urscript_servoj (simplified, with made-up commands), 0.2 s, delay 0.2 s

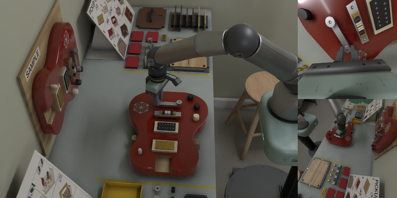R joints -35 45 -50 104 43 53 168, 551 -14 86, -1 0 -100, 40 92 0, 20. Torso joints 507. Base. Camera 461 1102 1207, 8 -70 -70, -100 -9 -2
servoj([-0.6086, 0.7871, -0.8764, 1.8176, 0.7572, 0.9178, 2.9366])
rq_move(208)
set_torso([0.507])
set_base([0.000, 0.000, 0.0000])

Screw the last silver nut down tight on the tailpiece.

servoj([-0.6089, 0.7854, -0.8779, 1.8151, 0.7538, 0.9218, 2.9391])
rq_move(173)
